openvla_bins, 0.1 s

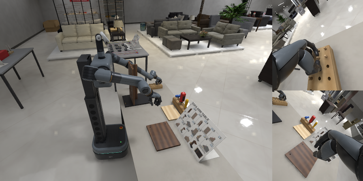R 139 103 1100, 3 83 55, 87 -30 40, 12, tips 17 32 124, 25 61 125, 6 61 125, -14 62 121. L 317 -89 1985, 1 83 56, -84 31 -45, 5, tips 17 -31 107, 25 -61 109, 6 -44 75, -13 -40 67. Base. Camera 1799, -1 -83 -56

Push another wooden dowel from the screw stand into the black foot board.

128 128 128 128 128 128 33 128 128 128 128 128 128 128 128 128 128 128 128 128 128 128 128 128 128 5 128 126 127 128 130 128 128 128 128 128 128 128 128 128 128
